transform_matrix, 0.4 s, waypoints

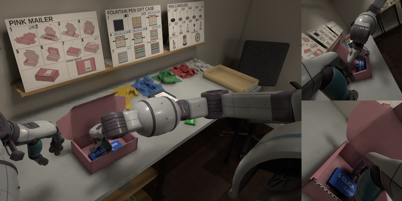R 732 58 27, -1 -27 -96, 100 -5 1, 48, tips 21 19 154, 29 89 155, 5 85 152. L 690 304 180, 6 -16 -98, -29 94 -17, 24, tips 21 -36 153, 30 -80 154, 6 -81 154. Base. Camera 109 525 763, 55 -65 -52, -72 -69 10
right matrix: 0.053 0.999 -0.005 0.732 0.961 -0.052 -0.272 0.058 -0.272 0.009 -0.962 0.027; gripper: 0.048; thumb: 0.021 0.019 0.154; index: 0.029 0.089 0.155; middle: 0.005 0.085 0.152
left matrix: -0.955 -0.289 0.061 0.690 -0.295 0.941 -0.163 0.304 -0.010 -0.174 -0.985 0.180; gripper: 0.024; thumb: 0.021 -0.036 0.153; index: 0.030 -0.080 0.154; middle: 0.006 -0.081 0.154
base: 0.000 0.000 0.000

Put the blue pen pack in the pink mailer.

right matrix: 0.048 0.999 -0.017 0.731 0.962 -0.051 -0.267 0.058 -0.267 -0.003 -0.964 0.023; gripper: 0.060; thumb: 0.021 0.014 0.153; index: 0.030 0.099 0.154; middle: 0.006 0.096 0.153
left matrix: -0.955 -0.289 0.061 0.691 -0.295 0.941 -0.163 0.304 -0.010 -0.174 -0.985 0.180; middle: 0.006 -0.081 0.155
